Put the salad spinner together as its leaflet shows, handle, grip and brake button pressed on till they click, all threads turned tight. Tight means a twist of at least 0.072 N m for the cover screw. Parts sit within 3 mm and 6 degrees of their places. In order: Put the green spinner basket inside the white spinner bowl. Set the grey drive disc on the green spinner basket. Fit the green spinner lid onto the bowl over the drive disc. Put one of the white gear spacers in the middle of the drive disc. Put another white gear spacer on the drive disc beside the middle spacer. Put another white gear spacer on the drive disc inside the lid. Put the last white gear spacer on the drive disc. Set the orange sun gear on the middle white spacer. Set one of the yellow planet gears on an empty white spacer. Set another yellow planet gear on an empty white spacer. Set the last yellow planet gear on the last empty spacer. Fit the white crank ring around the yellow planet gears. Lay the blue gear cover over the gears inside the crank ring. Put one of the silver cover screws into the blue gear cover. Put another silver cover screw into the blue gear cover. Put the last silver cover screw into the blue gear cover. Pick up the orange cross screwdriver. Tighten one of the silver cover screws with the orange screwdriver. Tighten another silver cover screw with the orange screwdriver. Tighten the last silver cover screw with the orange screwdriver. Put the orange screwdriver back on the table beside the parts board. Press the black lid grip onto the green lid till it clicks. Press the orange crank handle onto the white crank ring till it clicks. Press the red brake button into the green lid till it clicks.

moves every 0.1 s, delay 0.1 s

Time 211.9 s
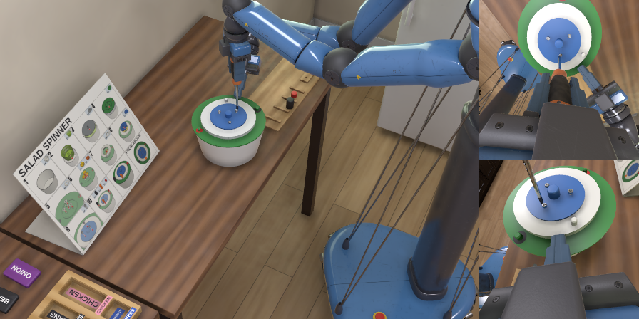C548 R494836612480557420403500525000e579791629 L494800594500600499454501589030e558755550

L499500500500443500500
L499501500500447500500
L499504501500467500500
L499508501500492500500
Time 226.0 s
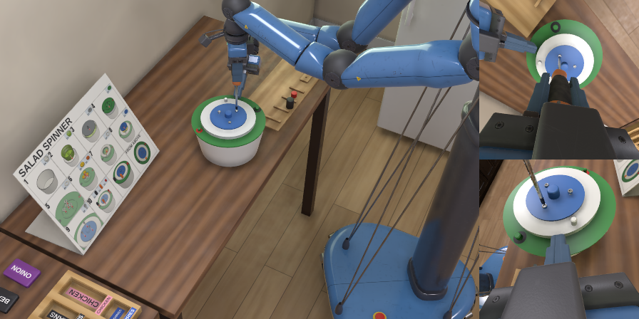C548 R494836612479557420403499525000e579791629 L495800595500600502527501404030e559756550

L499500501500443500500
L498501500500443499500
L498501500500443499500
L498500500500443500500
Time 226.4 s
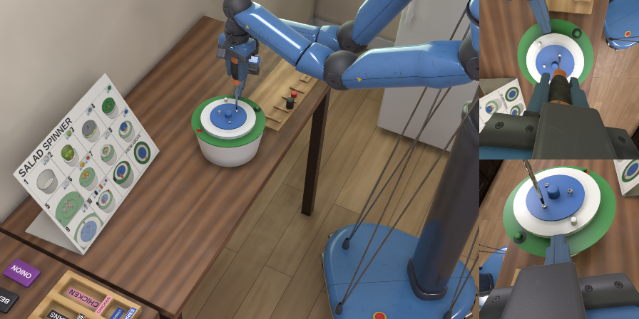C548 R494836612479557420403499525000e579791629 L494800595500600502586501449030e559757550

L499500501500443500500
L499501501500444499500
L499500500500444499500
L498500500500443500500
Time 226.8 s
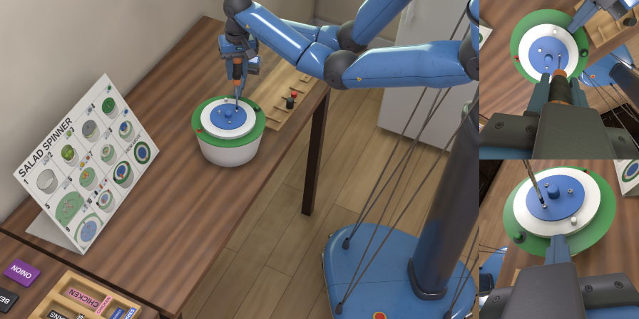C548 R494836612479557420403499525000e579791629 L494800595499600500591501542030e559756550

L498500500500443500500
L499500500500443500500
L499500500500443500500
L499501500500443499500
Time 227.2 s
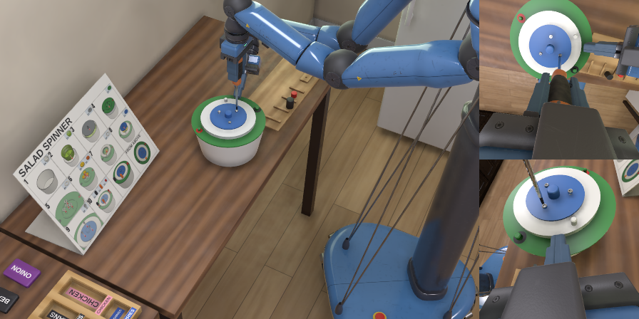C548 R494836612479557420403499525000e579791629 L494800595499600499527501596030e559756550

L499500500500443499500
L499500500500443500500
L499500500500443500500
L499500500500443500500
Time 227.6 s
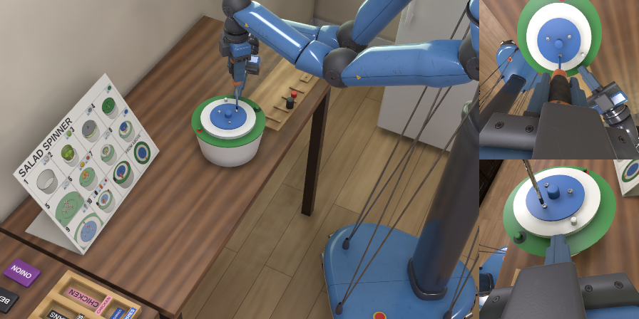C548 R494836612479557420403499525000e579791629 L494800595500600499444501583030e558755550

L499500500500444500500
L500501500500447500500
L500504500500467500500
L499508500500492500500
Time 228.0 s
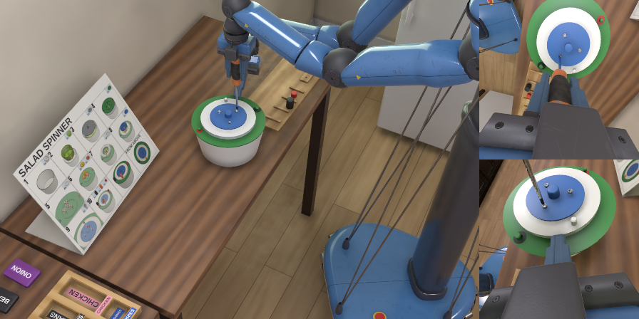C548 R494836612479557420403499525000e579791629 L494801594501600499404501527030e558755550

L498506500500523500500
L499503500500546500500
L499503501500556500500
L499503501500558499500
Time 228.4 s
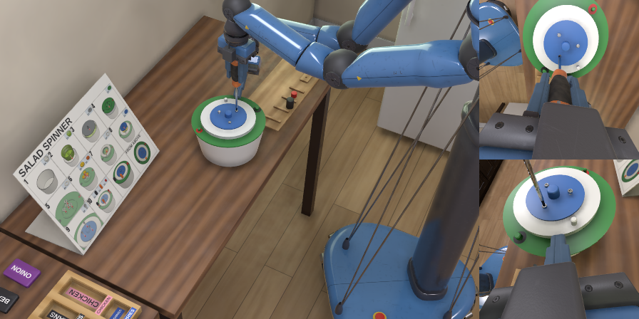C548 R494836612479557420403499525000e579791629 L494802594499600499432500573030e559756550

L499503501499558499500
L499503501500559500500
L499503501500559500500
L499503501500558499500
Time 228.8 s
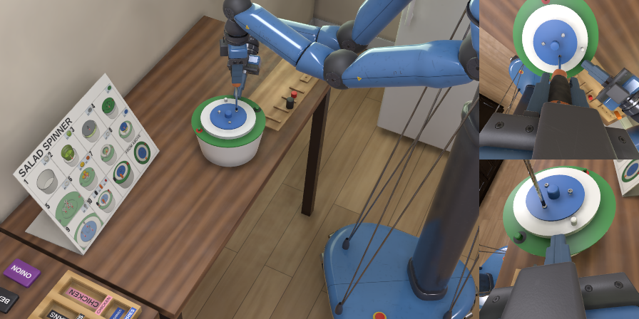C548 R494836612479557420403499525000e579791629 L494802595499600499502501600030e559756550

L499503501499558499500
L500503501500559500500
L500503500500559500500
L500503500500559500500
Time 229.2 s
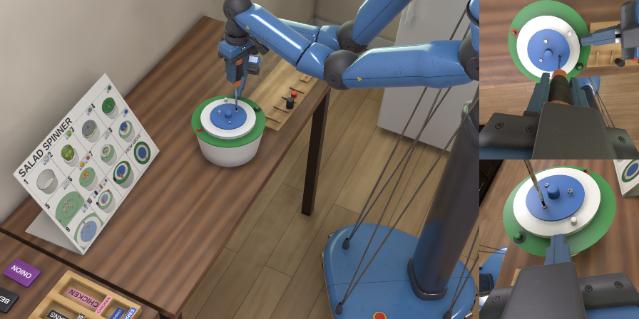C548 R494836612479557420403499525000e579791629 L494802595498600501584501554030e559757550

L500503500499558500500
L500503500499558500500
L500503500499559500500
L500503500499559499500
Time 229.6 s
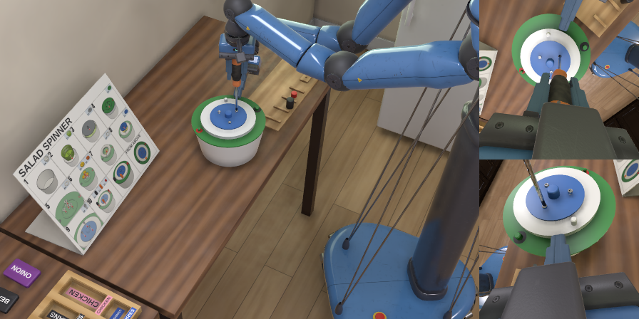C548 R494836612479557420403499525000e579791629 L494802595499600501596502471030e559757550

L500503500499559500500
L500503499500558500500
L499503499500558500500
L499503499499559500500
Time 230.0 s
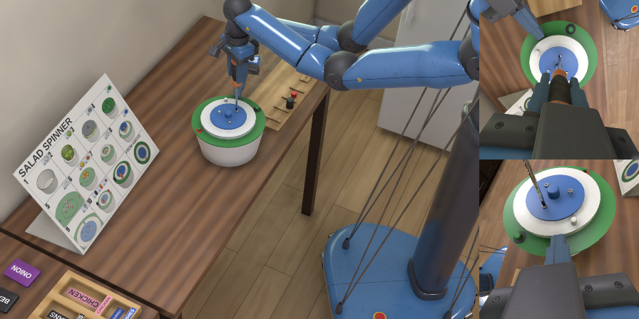C548 R494836612479557420403499525000e579791629 L495802595500600502539502408030e559757550

L499503499499559500500
L499503499499554500500
L499503500500534500500
hold
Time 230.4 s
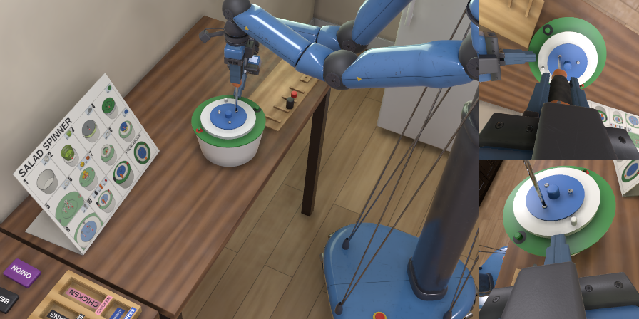C548 R494836612479557420403499525000e579791629 L495802595501600501469501405030e559756550

L499503500
L499503500500501500500
hold
hold
L499499500500497499500
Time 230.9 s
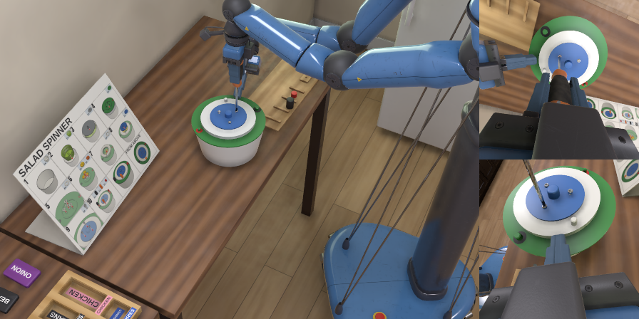C548 R494836612479557420403499525000e579791629 L495802595501600501467501406030e559756550

L499496500500491499500
L499496501500473500500
L499498501500454500500
L499499501500445499500
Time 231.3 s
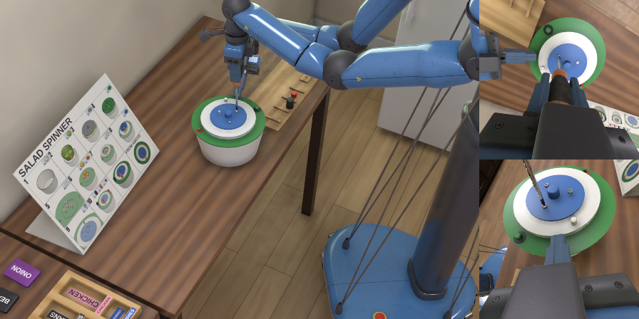C548 R494836612479557420403499525000e579791629 L495801595500600501496501400030e559757550

L498500501500443499500
L498500500499443500500
L498500500499443500500
L499500501500443500500
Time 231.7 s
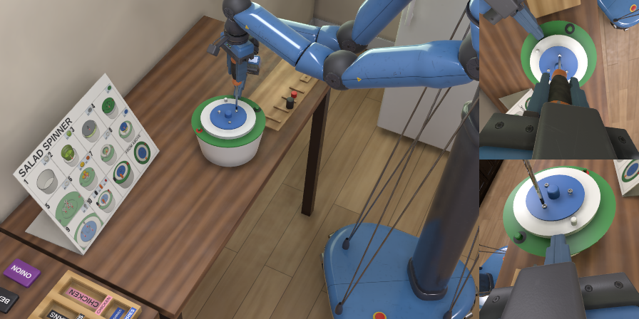C548 R494836612479557420403499525000e579791629 L494800595500600501573501432030e559756550

L499501501500444500500
L499501500500444499500
L498500500501443499500
L498500500500443500500
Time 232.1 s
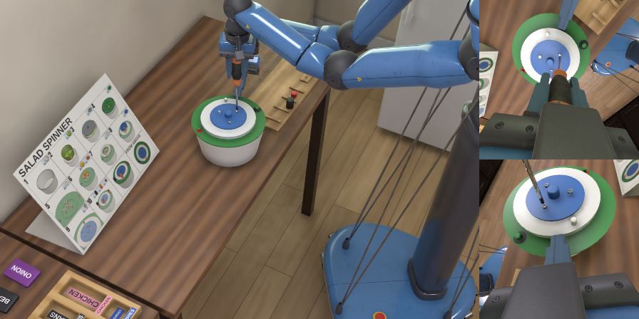C548 R494836612479557420403499525000e579791629 L494800595499600501600501500030e559756550

L499501500500443500500
L499500501500443500500
L498500500500443500500
L498500500500443500500
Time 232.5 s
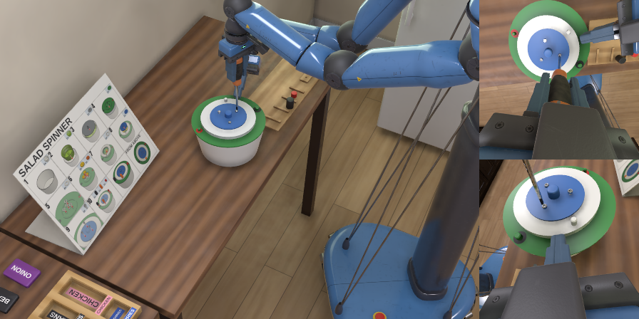C548 R494836612479557420403499525000e579791629 L494800595499600500556501583030e559756550

L499500500500443500500
L499500500500443499500
L499500500500443499500
L499500499500443500500
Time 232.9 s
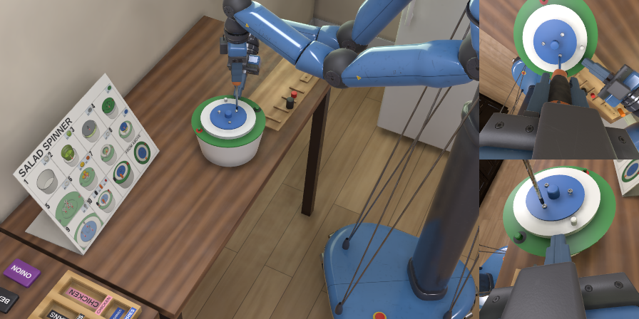C548 R494836612479557420403499525000e579791629 L494800595500600499473501596030e558755551

L500500500500444500500
L500501500500443500500
L499501500500447500500
L499504500500468500500
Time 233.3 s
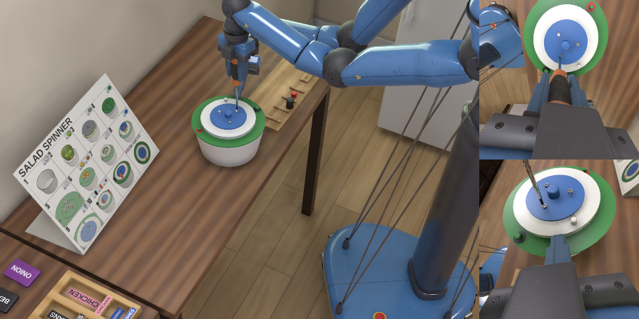C548 R494836612479557420403499525000e579791629 L494800594501600499410501543030e558755550

L499507501500493500500
L499506501500522500500
L499503500500546500500
L499503500500556500500
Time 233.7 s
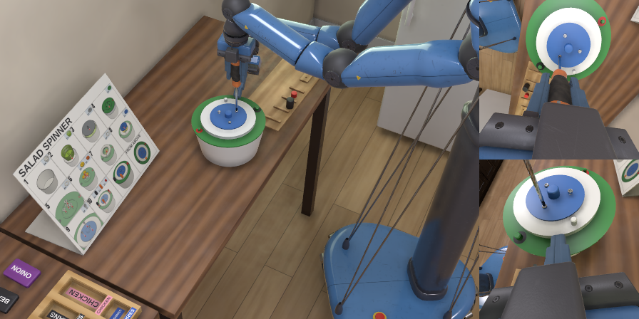C548 R494836612479557420403499525000e579791629 L494802594500600499408501539030e558755550

L499503501500558500500
L499503501500558499500
L499503501500559499500
L499503501500559500500
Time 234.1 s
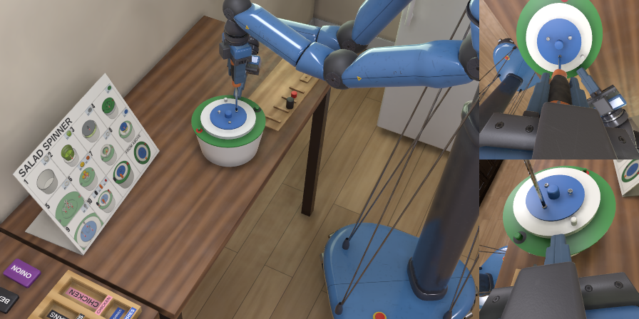C548 R494836612479557420403499525000e579791629 L494802595499600499469501595030e559756550

L500503501500559500500
L500503501499558500500
L500503501499558499500
L500503500500559499500
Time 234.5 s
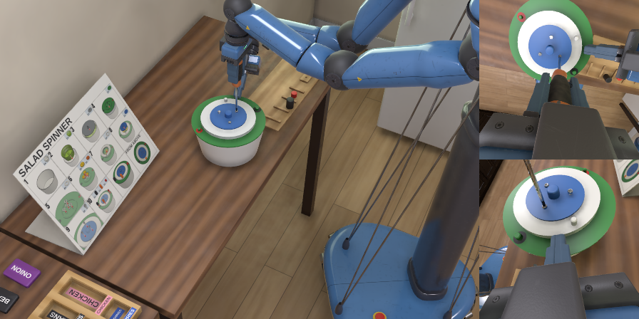C548 R494836612479557420403499525000e579791629 L494802595498600500562501579030e559756550

L500503500500559499500
L500503500499559500500
L500503500499558500500
L500503500499558500500
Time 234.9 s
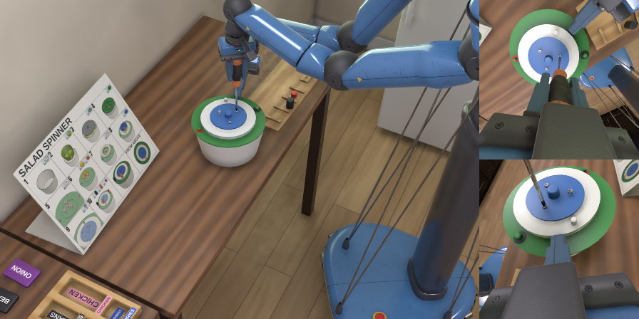C548 R494836612479557420403499525000e579791629 L494802595499600501600501503030e559757550

L500503500499558500500
L500503499499559500500
L500503499500559500500
L499503499500558499500
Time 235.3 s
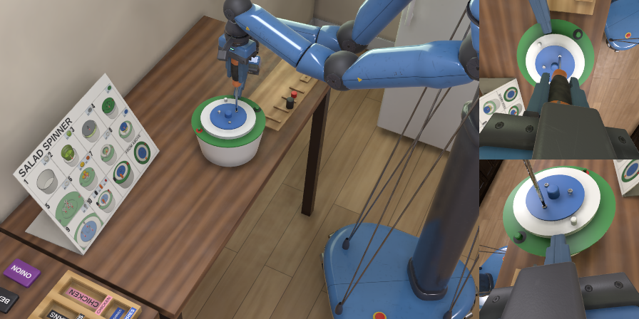C548 R494836612479557420403499525000e579791629 L494802595499600501574502433030e559757550

L499503499499558500500
L500503499499558500500
L499503499499555500500
L499503500500534500500
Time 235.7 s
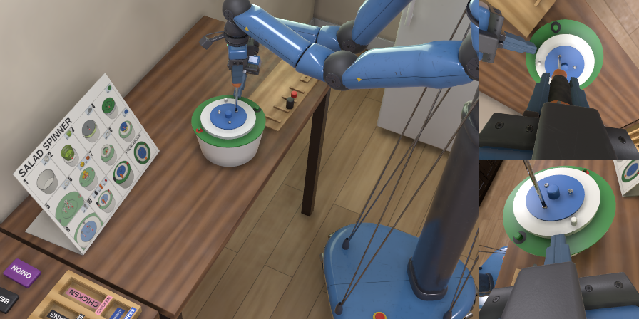C548 R494836612479557420403499525000e579791629 L495802595501600501496501400030e559756550

L499503500500513500500
hold
hold
L499499500500497500500
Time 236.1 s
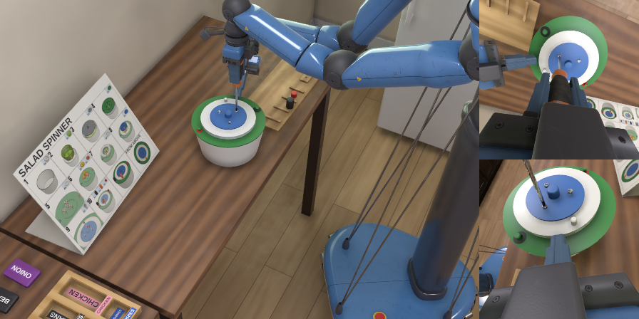C548 R494836612479557420403499525000e579791629 L495802595501600501466501406030e559756550

L499496500500491500500
L499496500500472499500
L499498501500453499500
L498499501500445500500
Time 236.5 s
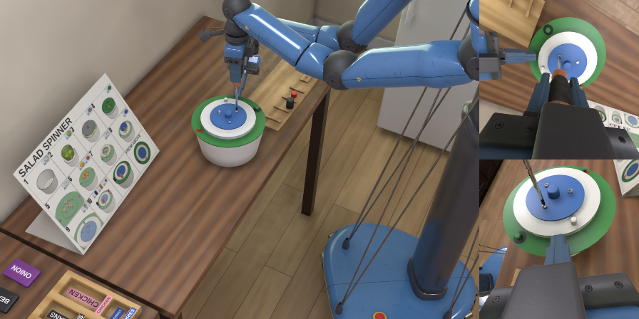C548 R494836612479557420403499525000e579791629 L495801595501600501497501400030e559756550

L498500501500444500500
L499501501500444500500
L499501501500443499500
L499500500500443499500
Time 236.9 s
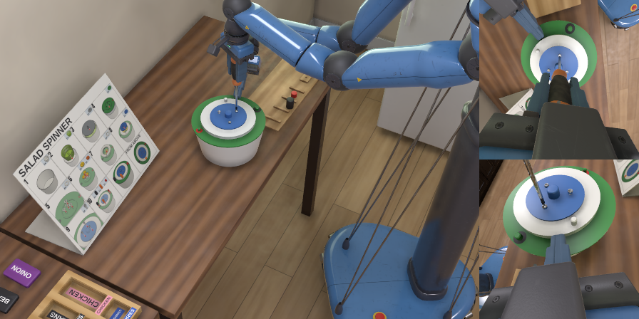C548 R494836612479557420403499525000e579791629 L494801595499600502573501432030e559757550

L498500500500443500500
L498500500500443500500
L499500501500444499500
L499500501500444499500
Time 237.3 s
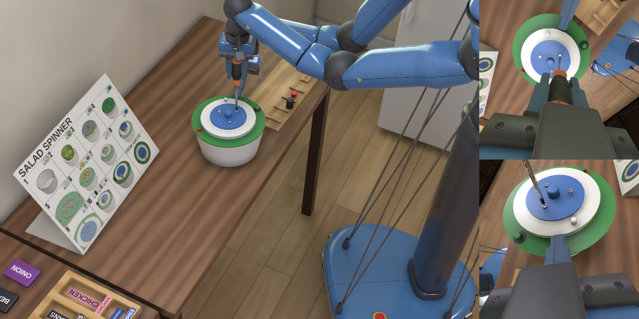C548 R494836612479557420403499525000e579791629 L494800595499600501599501511030e559757550

L498501500500443500500
L498500500500443500500
L499500500500443499500
L499500500500443500500
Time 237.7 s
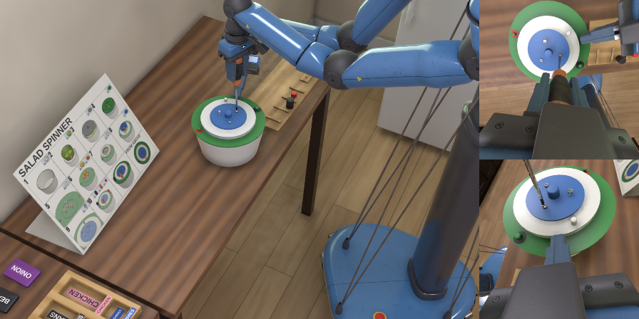C548 R494836612479557420403499525000e579791629 L494801595499600500565501576030e559756550

L499500499500443500500
L499500500500443500500
L499500500500443500500
L499500500500443500500
